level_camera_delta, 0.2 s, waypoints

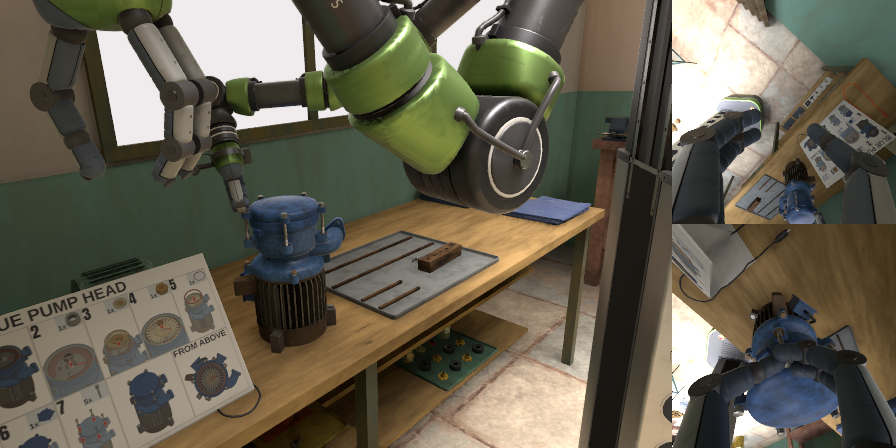R -212 281 974, 10 98 17, -26 -14 95, 0, tips 0 -7 129, 12 -1 127, -12 13 132. L -148 55 339, 0 100 1, -97 0 25, 50, tips 0 34 145, 12 -33 147, -12 -33 146. Base. Camera 592, -1 31 95, 100 4 0

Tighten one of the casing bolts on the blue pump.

R501500500500512500500t500516489i500493494m500477483 L501500500500500500499t500500500i500500500m500500500 B500500500
